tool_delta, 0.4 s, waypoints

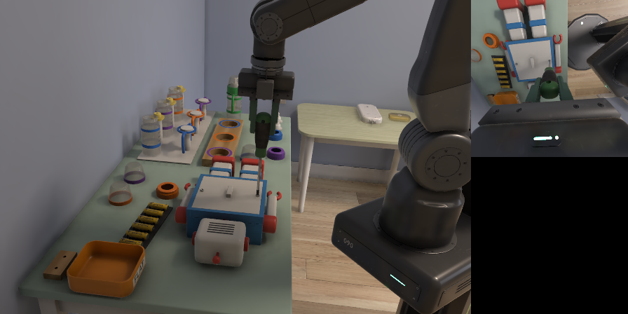R 73 332 813, 0 100 0, 99 0 -13, 31. Base. Camera 585, 2 45 89, 100 -4 0

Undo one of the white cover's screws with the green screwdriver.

R503504504500500391490 B500500500
